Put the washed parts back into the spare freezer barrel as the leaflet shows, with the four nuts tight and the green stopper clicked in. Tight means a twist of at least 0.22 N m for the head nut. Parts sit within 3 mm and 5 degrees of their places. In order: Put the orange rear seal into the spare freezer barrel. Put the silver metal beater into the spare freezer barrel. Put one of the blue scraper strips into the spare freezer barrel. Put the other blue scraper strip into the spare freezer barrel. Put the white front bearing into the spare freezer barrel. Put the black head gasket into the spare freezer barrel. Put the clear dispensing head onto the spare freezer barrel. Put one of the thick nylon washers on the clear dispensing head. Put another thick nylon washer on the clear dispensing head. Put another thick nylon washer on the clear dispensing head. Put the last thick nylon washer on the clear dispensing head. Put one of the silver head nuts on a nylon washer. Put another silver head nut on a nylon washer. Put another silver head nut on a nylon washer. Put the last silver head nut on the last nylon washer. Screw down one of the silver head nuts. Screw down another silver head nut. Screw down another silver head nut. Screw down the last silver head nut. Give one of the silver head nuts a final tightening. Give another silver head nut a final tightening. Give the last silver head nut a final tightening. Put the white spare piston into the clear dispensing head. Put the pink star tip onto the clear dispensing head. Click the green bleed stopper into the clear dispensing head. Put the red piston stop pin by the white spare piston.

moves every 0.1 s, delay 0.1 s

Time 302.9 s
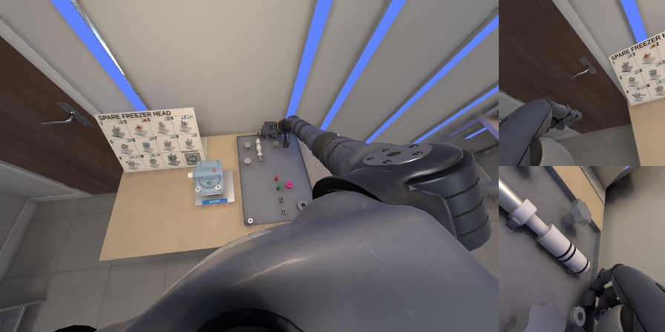C562 R526694404501594534401497511015t517525606i517568607m506543574r490541566l479539559e559603325 L359561261500600500549500413096t515512623i521394624m504394625r487393622l472396602e376569185 E471562

Rt500501500i500498500r500499500
Rt501504499i501496499m500500497r500500497l501501498
Ri501495498
Rt501504499m500500497l501501497
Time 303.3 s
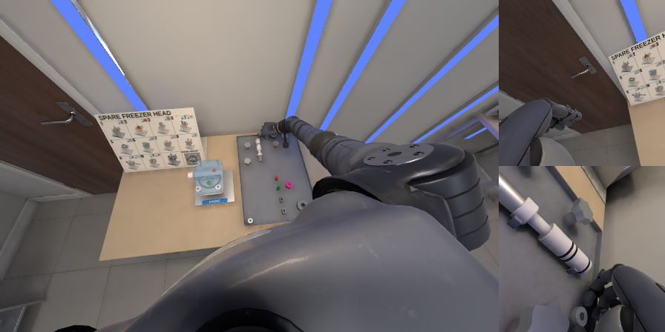C562 R526694404501594534401498511012t517528605i518566607m506543573r490540564l479539558e559603326 L359561261500600500549500413096t515512623i521394624m504394625r487393622l472396602e376569185 E471562

Rt500503500i500497500m500500497r500500497l501500497
Rm500500497
Rt500502500i500497500m500500497r500500497l500500498
Rt501503499m500500497r500500497l500500498
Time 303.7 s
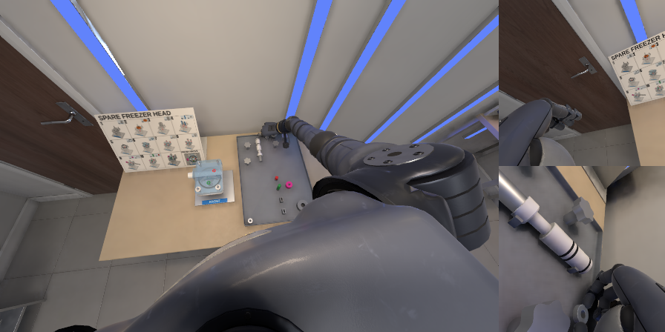C562 R526694404501594534401498511008t517530605i518563606m506543569r490540561l479539555e559603326 L359561261500600500549500413096t515512623i521394624m504394625r487393622l472396602e376569185 E471562

R500497500t501503500m500500497l500500498
R500491500t500501500i500498500m500501498r500501498l500501498
R500482500r500502500l500501500
R498473498m500500501
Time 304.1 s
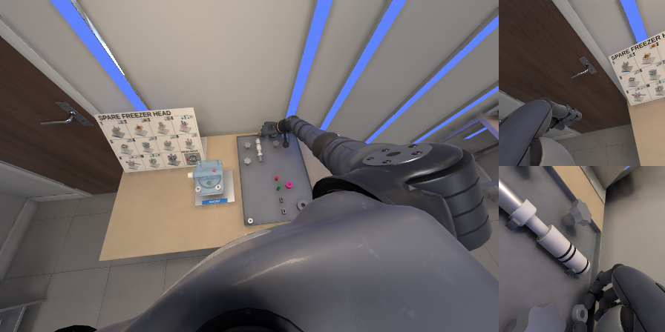C562 R526690404502594534401498511007t517531606i518563607m506544565r490541558l479540553e565603323 L359561261500600500549500413096t515512623i521394624m504394625r487393622l472396602e376569184 E471562

R493466492m500500502r500501502l500500502
R485462484e543485494
R477462477500501500500e538482497
R472465472
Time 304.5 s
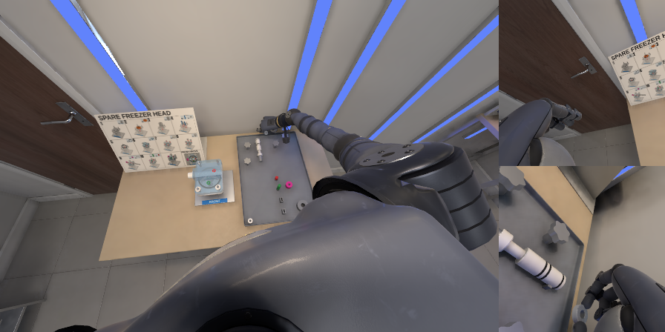C562 R520674398503594535401499511007t517531606i518563607m506544567r490542560l479540555e582597321 L359560261500600500549500413096t515512623i521394624m504394625r487393622l472396602e376569185 E471562

R469469469
R467473468
R466476466
R466478466499501501500
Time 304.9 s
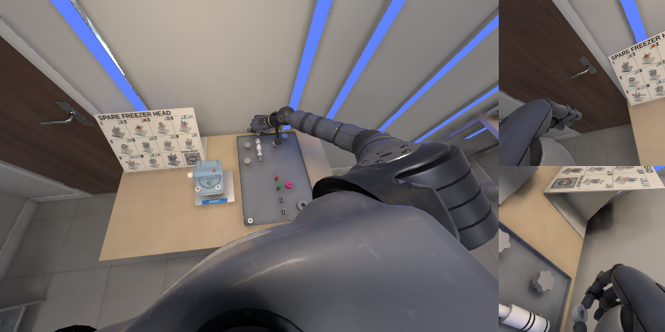C562 R506662384502594535401498511007t517531606i518563607m506544567r490542560l479540555e588595319 L359560261500600500549500413096t515512623i521394624m504394625r487393622l472396602e376569185 E471562

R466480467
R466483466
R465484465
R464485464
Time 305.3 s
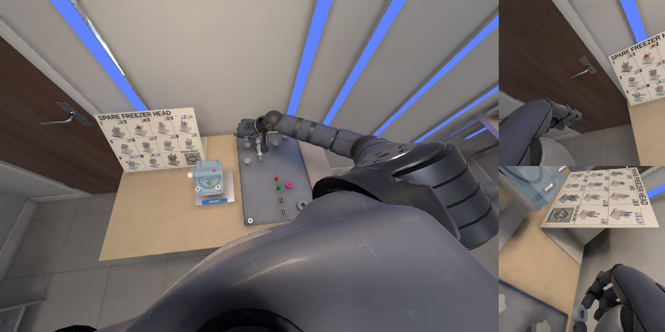C562 R493655371502594534401498512007t517531606i518563607m506544567r490542560l479540555e585600317 L359560261500600500549500413096t515512623i521394624m504394625r487393622l472396602e376569185 E471562

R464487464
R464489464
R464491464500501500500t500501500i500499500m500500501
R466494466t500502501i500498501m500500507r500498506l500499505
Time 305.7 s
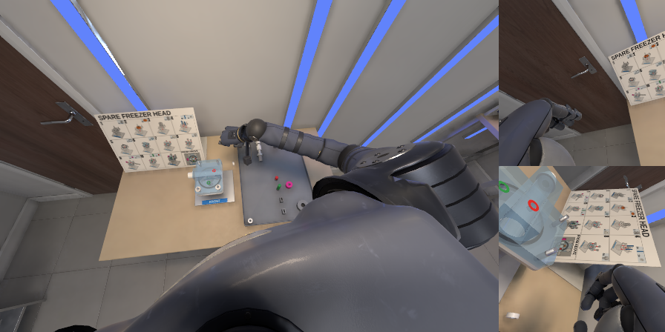C562 R477650355502594534401498513005t517532605i518561607m506544567r490542560l479540555e574608313 L359560261500600500549500413096t515512623i521394624m504394625r487393622l472396602e376569185 E471562

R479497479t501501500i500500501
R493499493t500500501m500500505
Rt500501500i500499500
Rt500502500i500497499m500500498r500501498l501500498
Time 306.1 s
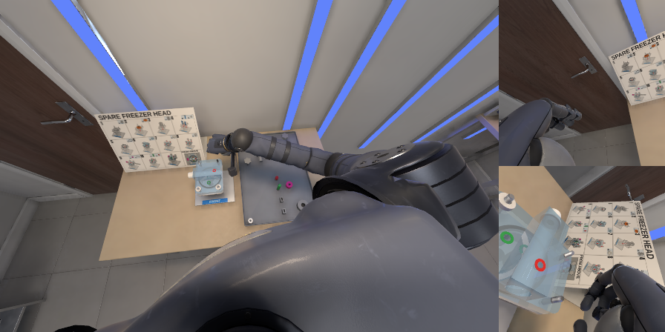C562 R470648347502594534401498513004t517533606i518561608m506544574r490540566l478539559e570611312 L359560261500600500549500413096t515512623i521394624m504394625r487393622l472396602e376569185 E471562

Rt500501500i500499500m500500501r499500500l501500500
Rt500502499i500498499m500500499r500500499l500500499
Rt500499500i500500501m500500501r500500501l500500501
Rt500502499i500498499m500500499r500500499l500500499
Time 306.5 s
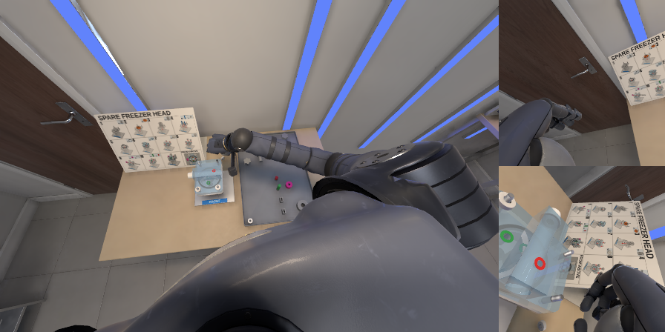C562 R470648347502594534401498513001t518535606i518559607m506544573r490540565l479539559e570611312 L359560261500600500549500413096t515512623i521394624m504394625r487393622l472396602e376569185 E471562

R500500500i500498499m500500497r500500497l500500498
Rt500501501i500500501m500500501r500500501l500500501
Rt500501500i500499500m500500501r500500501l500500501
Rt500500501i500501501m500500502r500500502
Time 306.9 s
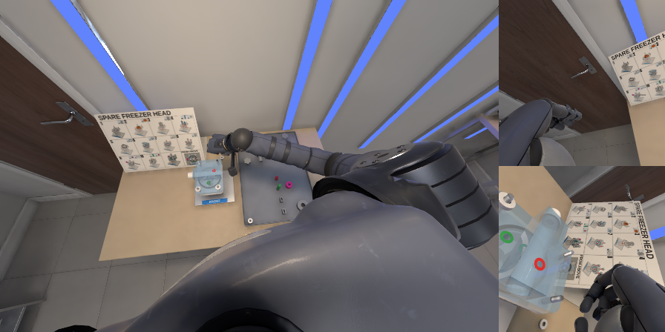C562 R470648347502594534401498513000t518536606i518558608m506543572r490540565l478539558e570611312 L359560261500600500549500413096t515512623i521394624m504394625r487393622l472396602e376569185 E471562

R499500503499500500500t500492501i499509500m500500501r500500501l500500501
R496499511497501500500t499488500i498513500
R494505520495502501500t499489500
R492519527493502501500
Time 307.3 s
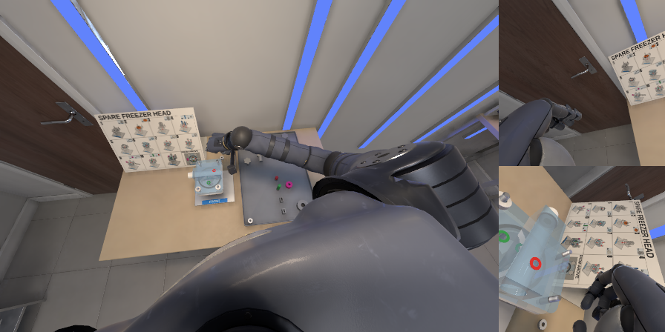C562 R468648350502595531401498514013t517527606i517568608m506543574r490540566l478539560e567610314 L359560261500600500549500413096t515512623i521394624m504394625r487393622l472396602e376569185 E471562

R491530529491502502500
R491536527491502502500t500499500
R493540524491502502500
R494543520491502502500
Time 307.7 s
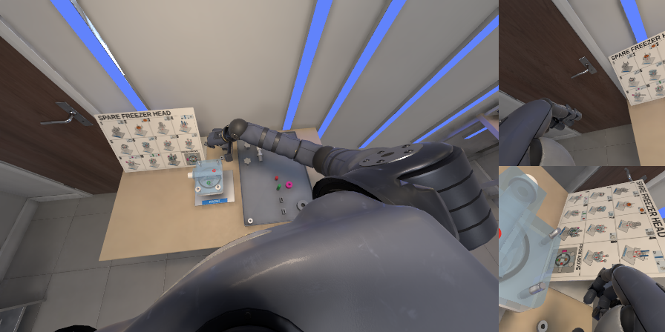C562 R464665363501599517402498518018t517524606i517571608m506543574r490540566l478539560e558610318 L359560261500600500549500413096t515512623i521394624m504394625r487393622l472396602e376569184 E471562

R495544516491502503500
R496544512492502503500
R498541508493502502500
R499534504495501501500
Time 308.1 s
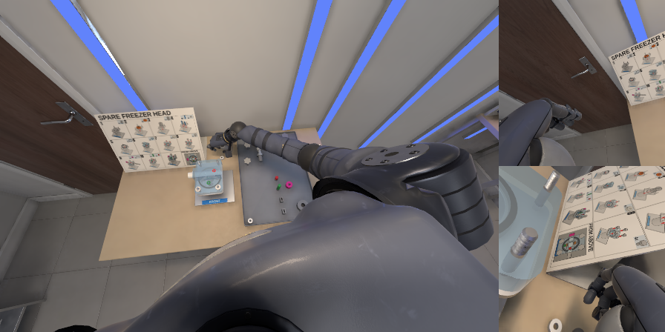C562 R462684368498600503402497521018t517524606i517571608m506543574r490540566l478539560e547610319 L359560261500600500549500413096t515512623i521394624m504394625r487393622l472396602e376569184 E471562

R500524502497501501500
hold
R501502500500500500500
hold
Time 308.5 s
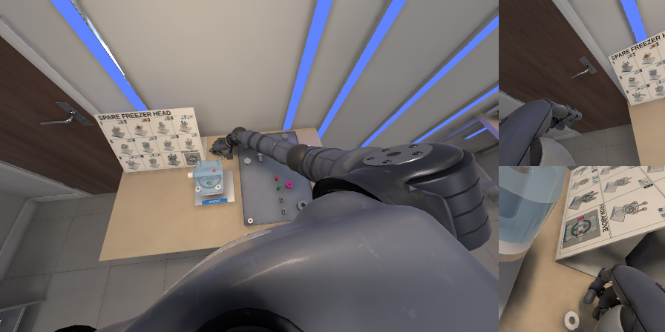C562 R462690369497600501403497522018t517524606i517571608m506543574r490540566l478539560e542610318 L359561261500600500549500413096t515512623i521394624m504394625r487393622l472396602e376569185 E471562

hold
R500507499
R501513499t500502500i500497500
R501513499i500497499r500500499l501500499
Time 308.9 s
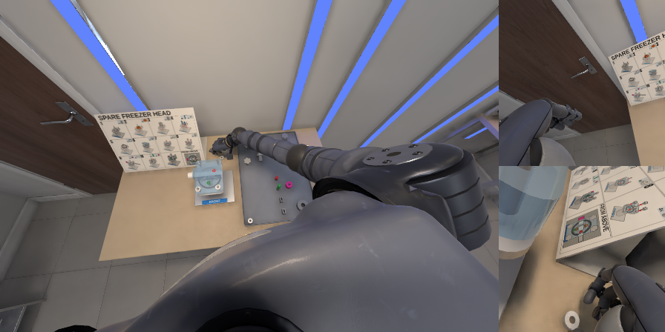C562 R462693368497600500402497522018t517524606i517570608m506543574r490540566l478539560e540610318 L359560261500600500549500413096t515512623i521394624m504394625r487393622l472396602e376569185 E471562

R500510500i500498500r499500500l501500500
R500506499t500502499i500498499r500500499l500500499
Rt500501500i500500501r500500501l500500501
Ri500498500r500500499l500500499
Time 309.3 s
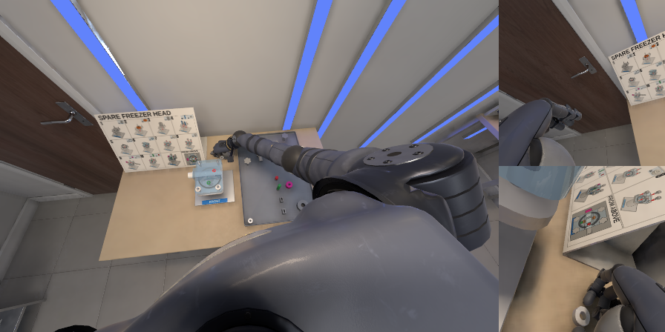C562 R462695368497600500402497522014t517526606i517568607m506543574r490540566l479539559e538610317 L359560261500600500549500413096t515512623i521394624m504394625r487393622l472396602e376569185 E471562

Rt501503500i501496499m500500497r500500497l501500497
Rt501504499i501495498l501500497
Rm500500497r500500497
Rt500503499i500497499m500500497r500500497l501500498
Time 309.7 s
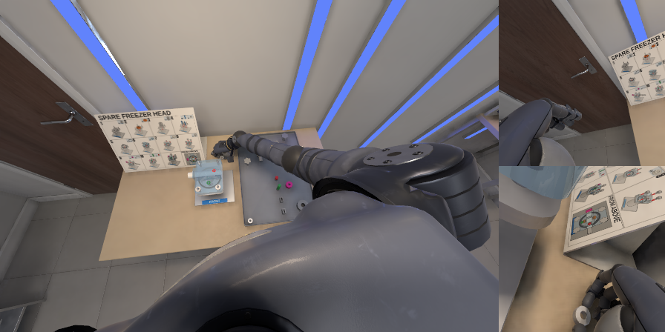C562 R463696368498600501402497522009t518529605i518563606m506543571r490540563l479539557e538610317 L359560261500600500549500413096t515512623i521394624m504394625r487393622l472396602e376569185 E471562

Rm500500497l500500498
Rt500502500i500497500m500500497r500500497l500500498
R500499500t500503500m500500497r500500497l500500498
R500493501m500500497l500501498
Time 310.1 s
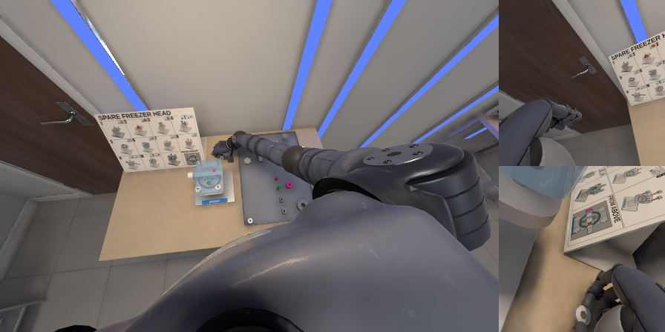C562 R462695368497600501402497522007t518531606i518563607m507543567r490540559l479539554e538610317 L359560261500600500549500413096t515512623i521394624m504394625r487393622l472396602e376569185 E471562

R500486500i500497500r500501498
R501477499500499500500m500501498l500501499
R501468496m500501500r500502500
R502460492500498500500
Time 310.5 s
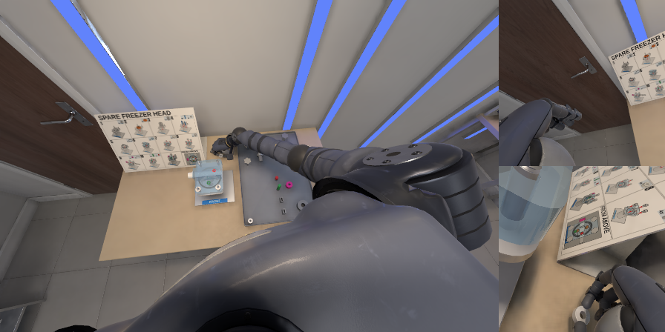C562 R463683367497600501402497521007t518531606i518563608m507544565r490541558l478541553e546610318 L359560261500600500549500413096t515512623i521394624m504394625r487393622l472396602e376569184 E471562

R502455487l500500501
R502454482499498500500m500500501
R502456478499497500500r499500501
R502458474
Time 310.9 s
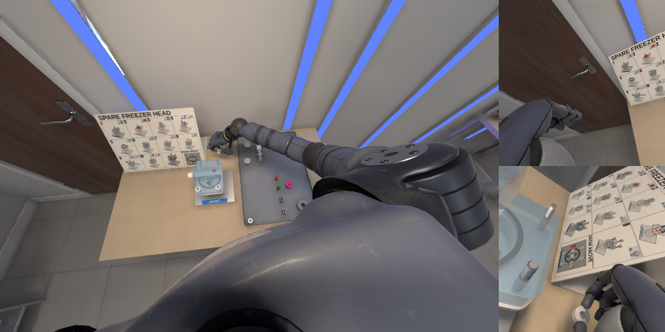C562 R463666360497600501402497518007t518531606i518563608m507544566r490542559l478541553e557608319 L359560261500600500549500413096t515512623i521394624m504394625r487393622l472396602e376569185 E471562

R502461471499498500500m500500501
R503466467499498500500
R503472467500498500500
R503488473499498500500
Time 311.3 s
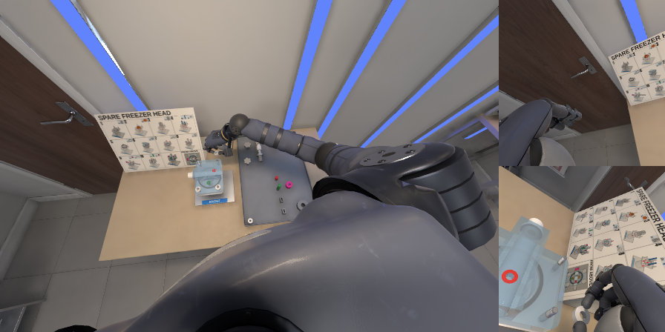C562 R465651346497600501401497515007t518531606i518563608m506544567r490542559l478541554e565608318 L359560261500600500549500413096t515512623i521394624m504394625r487393622l472396602e376569185 E471562

R501503482
R501507492
hold
hold
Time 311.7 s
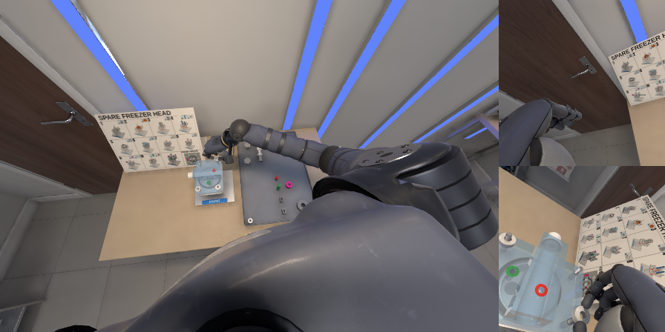C562 R465652341497600500401497514007t518531606i518563608m506544567r490542559l478541554e566609316 L359560261500600500549500413096t515512623i521394624m504394625r487393622l472396602e376569185 E471562

R500500500
hold
R500501500501500501500
R501502501502500503500t500501500i501496498
R501503501
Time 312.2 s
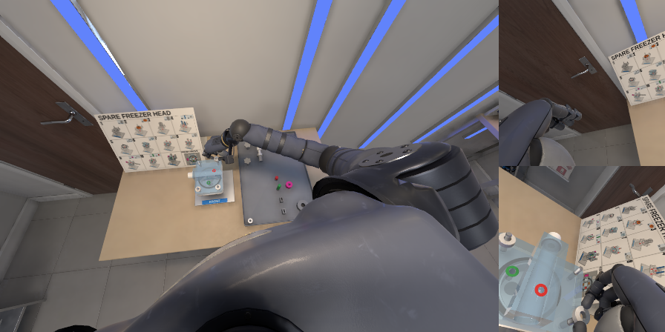C562 R465652342496600501401496514007t518531606i518563608m506544567r490542559l478541554e567609316 L359560261500600500549500413096t515512623i521394624m504394625r487393622l472396602e376569185 E471562

R501505500
R500505499
R500505499
R500505500
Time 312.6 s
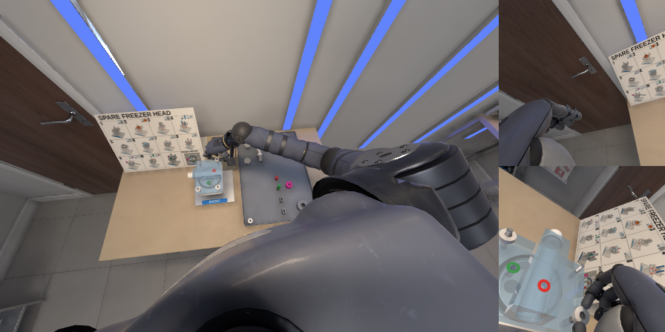C562 R465654342494600501401494514007t518531607i518562607m506544567r490542559l478541554e567610315 L359560261500600500549500413096t515512623i521394624m504394625r487393622l472396602e376569185 E471562

R500506500
R500505500
R500505500
hold
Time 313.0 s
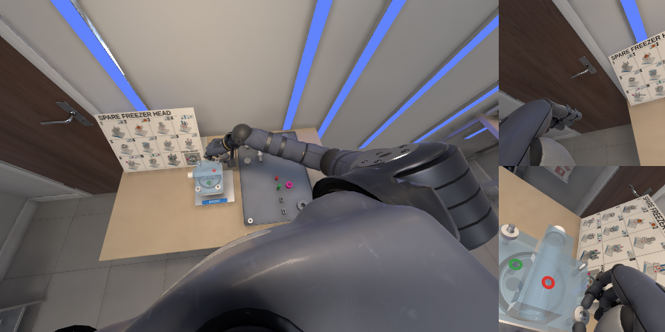C562 R465657342494600501401494514007t518531607i518562607m506544567r490542559l478541554e567610314 L359560261500600500549500413096t515512623i521394624m504394625r487393622l472396602e376569185 E471562

hold
hold
Rt500501499i500498499
Rt500501500i500499500
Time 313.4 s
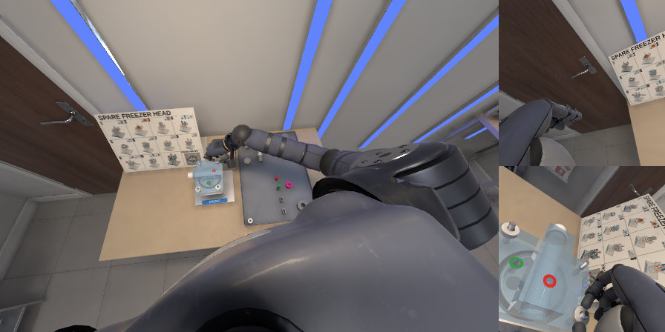C562 R465657342494600501401494514008t518531607i518562607m506544567r490542559l478541554e567610314 L359560261500600500549500413096t515512623i521394624m504394625r487393622l472396602e376569185 E471562

Rt500498500i500502500
Rt500497501i500503500
Rt500495501i500504499
Rt499495500i499505500m500500502r500500502l500500501
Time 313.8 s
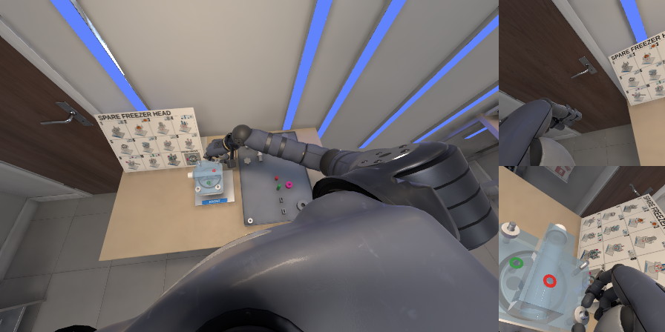C562 R465657342494600501401494514012t518528607i518565607m506544567r490542559l478541554e567610314 L359560261500600500549500413096t515512623i521394624m504394625r487393622l472396602e376569185 E471562

Rm500499504r500499504l500500502
Rm500499505r500499505l500500503
Rm500500505r500499504l500500502
Rl500500502
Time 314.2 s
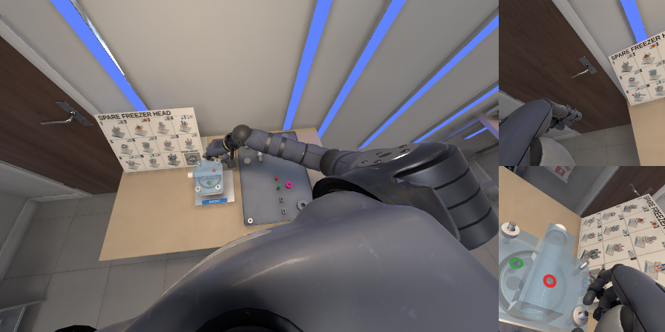C562 R465657342494600501401494514017t517524607i517569607m506544573r490540564l478540556e567610314 L359560261500600500549500413096t515512623i521394624m504394625r487393622l472396602e376569185 E471562

Rm500500502r500500502
Rl501500501
Rl501500501
hold
Rl500499501
R500496500
R500488500
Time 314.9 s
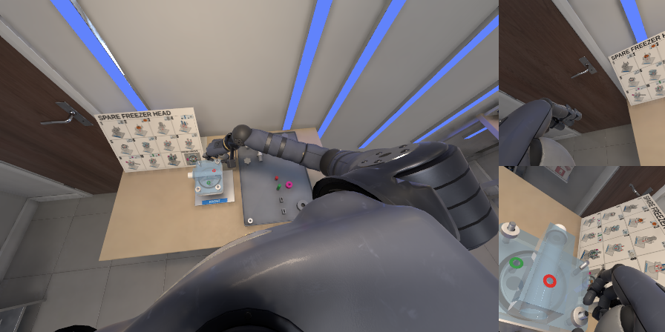C562 R465656342495600501401494514017t517524607i517569607m506543574r490540566l478540559e567610314 L359560261500600500549500413096t515512623i521394624m504394625r487393622l472396602e376569185 E471562

R500482500l501500501
R501480501l501500501
R501484501
R500492500
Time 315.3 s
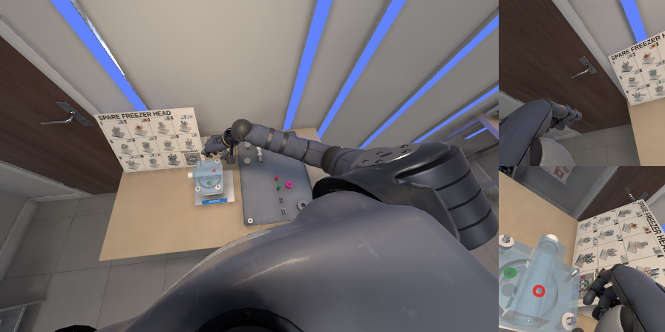C562 R465649342494600502401494514017t517524607i517569607m506543574r490540566l479540559e568608316 L359560261500600500549500413096t515512623i521394624m504394625r487393622l472396602e376569185 E471562

hold
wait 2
Rt504502501i500504502m500500501
Rt526515502i499521508m499499515r500499505l500499501
Rt544534495i502548506m497528546r499509534l499500516
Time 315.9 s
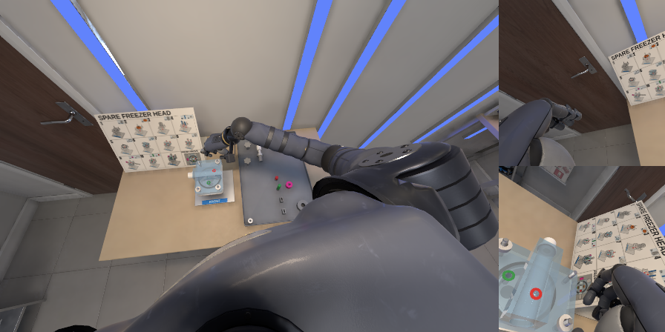C562 R465648342494600501401494514017t519525607i517571609m506543575r490540566l479540559e568608317 L359560261500600500549500413096t515512623i521394624m504394625r487393622l472396602e376569185 E471562

Rt545551482i504563491m497581545r494551554l493521540
Rt524559470i507549485m499603516r493594533l483563537
Rt496551469i508524487m501580487r494595498l481578512
Rt488531480i506509493m501535481r497559477l487559491
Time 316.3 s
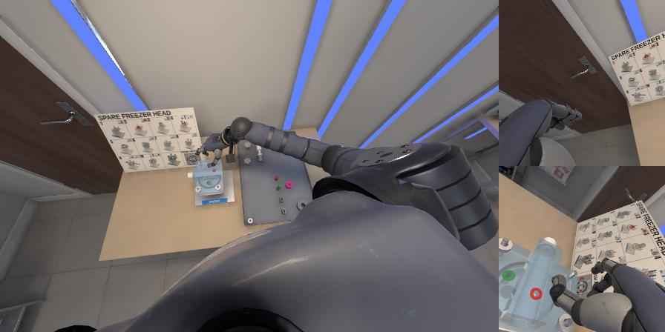C562 R465648342495600501401494514036t571581588i521637604m504630621r484607620l468576605e568608317 L359560261500600500549500413096t515512623i521394624m504394625r487393622l472396602e376569185 E471562

Rt492511493i504502498m500507494l496524488
Rt496498504i503494506m500477513r500496504l500504497
Rt493489513i503484513m500420512r503446522l503477512
Rt484483517i503479516m501396473r507402499l512436505
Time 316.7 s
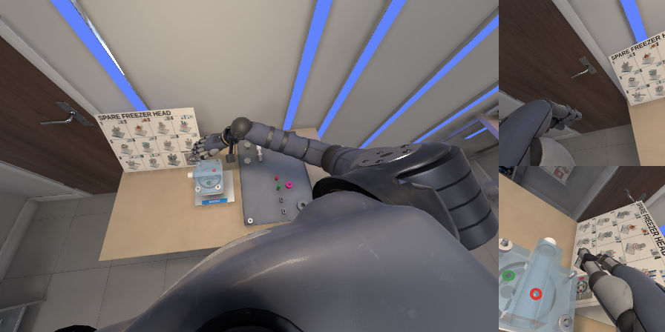C562 R465648342494600501401494514021t558600578i527637604m504634617r483639604l460616592e568608317 L359560261500600500549500413096t515512623i521394624m504394625r487393622l472396602e376569185 E471562

Rt478482514i501478514m501421445r507407457l517423474
Rt481486510i500485508m501468448r509448441l513446453
Rt489495501i499490505r503489458l507482459
Rt496497501m500500493r499499488l503499484
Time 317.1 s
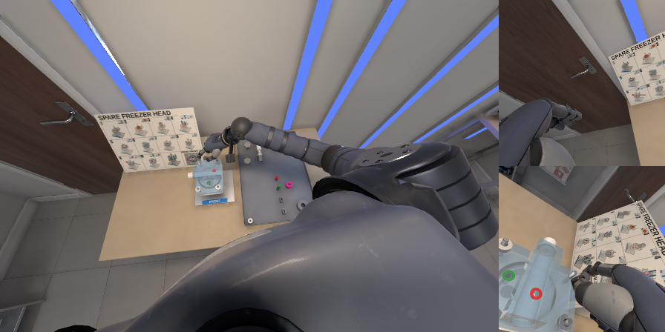C562 R465648342494600502401494514000t534580596i529612620m505539569r491537564l477537560e568608317 L359560261500600500549500413096t515512623i521394624m504394625r487393622l472396602e376569185 E471562

Rt500498499i500498501m500501495r500501494l501501495
R500493499t500498500l501501497
R501481499
R508473492t500499500m500500499
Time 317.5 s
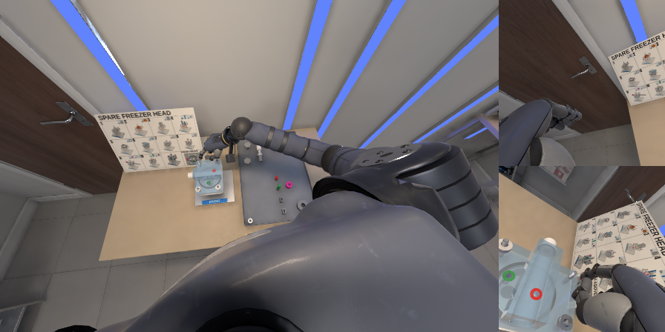C562 R465646341494600501401494514000t533579595i529610621m505540565r490538559l478538555e568608317 L359560261500600500549500413096t515512623i521394624m504394625r487393622l472396602e376569185 E471562

R518473480500500499500t499500500
R528481470500501498500
R533493463
R535504460499501498500
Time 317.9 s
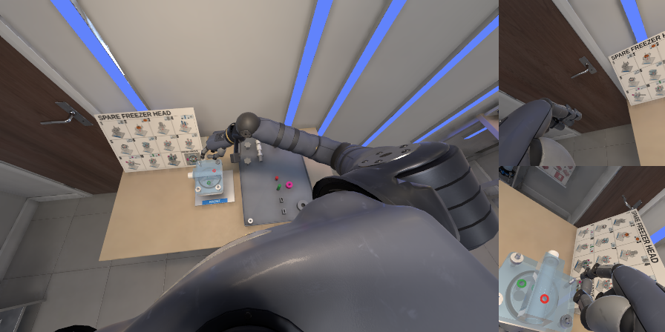C562 R476637330496600502401496515000t532578595i529610621m505540564r491538558l478538554e579605314 L359560261500600500549500413096t515512623i521394624m504394625r487393622l472396602e376569185 E471562

R535510461499501498500
R533515462499501498500
R533518463499502497500
R532521463499502497500
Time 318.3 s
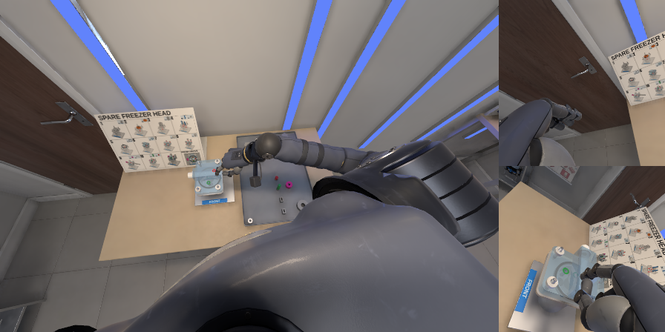C562 R490641315498600501401498517000t532578595i529610621m505540564r491538558l478538554e595602304 L359560261500600500549500413096t515512623i521394624m504394625r487393622l472396602e376569185 E471562

R531523464499502497500
R531526465499502496500
R530529467499502496500
R527532469499502496500
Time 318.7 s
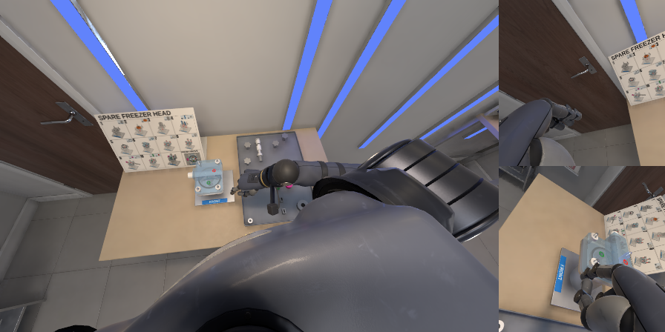C562 R504652299504600500402504520000t532578595i529610621m505540564r491538558l478538554e607597292 L359560261500600500549500413096t515512623i521394624m504394625r487393622l472396602e376569185 E471562

R525536470499503496500
R523539474499503496500
R519543478499503496500
R513542484499502496500
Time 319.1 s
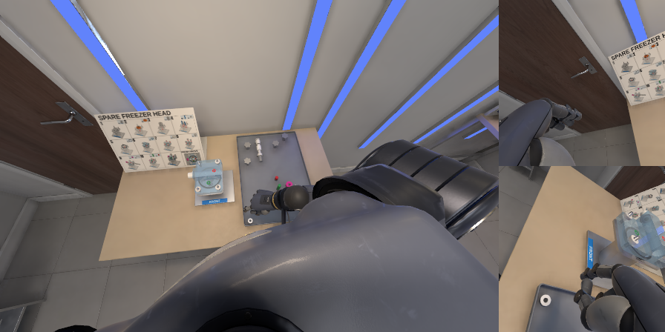C562 R515668287509600498403509524000t532578595i529610621m505540564r491538558l478538554e611596280 L359560261500600500549500413096t515512623i521394624m504394625r487393622l472396602e376569185 E471562

R507537491499502497500
R503525498499501498500
R501511500
hold
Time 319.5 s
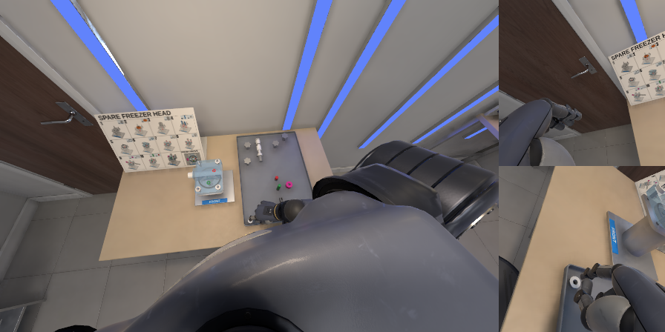C562 R518682284513599496405514526000t532578595i529610621m505540564r491538558l478538554e608600277 L359560261500600500549500413096t515512623i521394624m504394625r487393622l472396602e376569185 E471562

hold
hold
hold
R499507500500501500500
R499514500
